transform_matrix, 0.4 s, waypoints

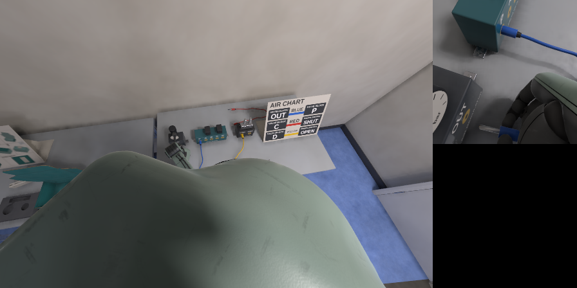R 240 470 886, -15 67 -73, 50 -58 -64, 2, tips 21 40 129, 24 68 131, 8 54 76, -14 52 67. Base. Camera 81 36 1801, 36 25 -90, 57 -82 0
matrix: 0.852 0.500 -0.155 0.240 0.463 -0.581 0.669 0.470 0.245 -0.642 -0.727 0.886; gripper: 0.002; thumb: 0.021 0.040 0.129; index: 0.024 0.068 0.131; middle: 0.008 0.054 0.076; ring: -0.014 0.052 0.067
base: 0.000 0.000 0.000

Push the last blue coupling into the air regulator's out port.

matrix: 0.902 0.408 -0.141 0.255 0.401 -0.671 0.624 0.482 0.160 -0.620 -0.768 0.888; gripper: 0.000; thumb: 0.022 0.049 0.125; index: 0.026 0.060 0.127; middle: 0.008 0.055 0.075; ring: -0.013 0.051 0.067
